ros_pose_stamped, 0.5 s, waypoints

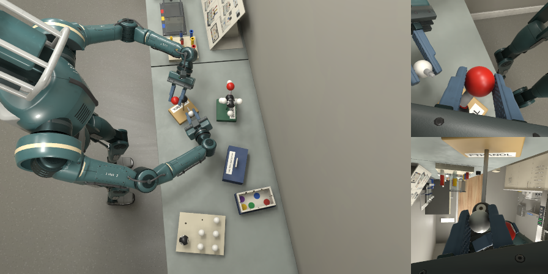R 513 42 126, -24 93 -28, -91 -32 -28, 24. L 448 92 167, -37 -67 -64, -88 48 0, 35. Base. Camera 430 -539 1292, 11 36 -93, 99 -13 6
right_pose: {position: {x: 0.5134, y: 0.0418, z: 0.1261}, orientation: {x: -0.697, y: 0.392, z: 0.416, w: 0.433}}
right_gripper: {position: 0.0244}
left_pose: {position: {x: 0.4478, y: 0.0916, z: 0.1672}, orientation: {x: 0.462, y: -0.779, z: 0.216, w: 0.365}}
left_gripper: {position: 0.0349}
base: {forward: 0.0000, left: 0.0000, turn_left: 0.000}

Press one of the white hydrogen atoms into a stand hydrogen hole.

right_pose: {position: {x: 0.5106, y: 0.0721, z: 0.1023}, orientation: {x: -0.701, y: 0.389, z: 0.417, w: 0.428}}
right_gripper: {position: 0.0153}
left_pose: {position: {x: 0.4477, y: 0.0918, z: 0.1682}, orientation: {x: 0.462, y: -0.779, z: 0.215, w: 0.364}}
left_gripper: {position: 0.0000}
